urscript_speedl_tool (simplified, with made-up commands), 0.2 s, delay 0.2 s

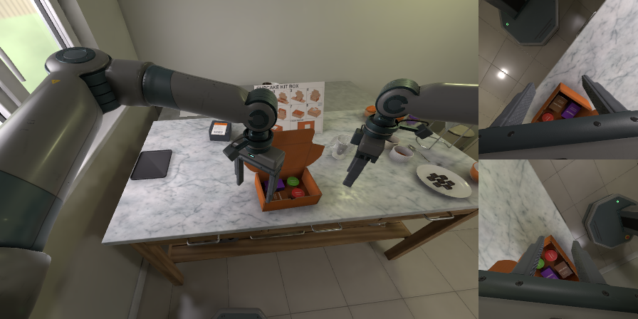R 356 444 380, 1 100 -3, -56 -2 -83, 56. L 45 445 329, 1 100 -3, -79 2 61, 95. Base. Camera 1578, 0 70 72, 100 0 0

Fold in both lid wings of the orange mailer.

right: speedl(in_tool([-0.014, -0.028, 0.014, -0.02, 0.01, 0.00]), a=5)
right: rq_move(144)
left: speedl(in_tool([-0.027, 0.015, 0.012, 0.02, 0.03, 0.00]), a=5)
left: rq_move(65)
set_base([0.013, -0.002, 0.00])
